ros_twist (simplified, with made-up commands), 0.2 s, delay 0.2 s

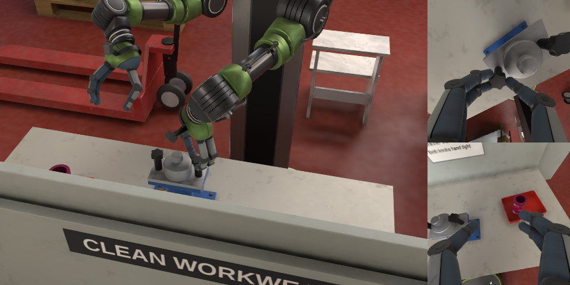R 486 -350 1103, 73 -13 -67, -17 -99 0, 69, tips 0 -44 145, 12 42 147, -12 42 147. L 573 -115 1024, 0 0 -100, -68 -73 0, 20, tips 0 19 144, 12 -18 146, -12 -17 145. Base. Camera 1410 73 1835, -74 -13 -66, -17 99 -1

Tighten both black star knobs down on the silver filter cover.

right_twist: {linear: {x: 0.000, y: 0.000, z: 0.000}, angular: {x: 0.00, y: 0.00, z: 0.00}}
right_gripper: {position: 0.069}
right_thumb: {thumb_x: 0.000, thumb_y: 0.000, thumb_z: 0.000}
right_index: {index_x: 0.000, index_y: 0.000, index_z: 0.000}
right_middle: {middle_x: 0.000, middle_y: 0.000, middle_z: 0.000}
left_twist: {linear: {x: -0.001, y: 0.001, z: 0.008}, angular: {x: 0.00, y: 0.00, z: 0.00}}
left_gripper: {position: 0.020}
left_thumb: {thumb_x: 0.000, thumb_y: 0.124, thumb_z: 0.055}
left_index: {index_x: 0.000, index_y: -0.108, index_z: 0.045}
left_middle: {middle_x: 0.000, middle_y: -0.094, middle_z: 0.035}
cmd_vel: {linear: {x: 0.000, y: 0.000}, angular: {z: 0.00}}
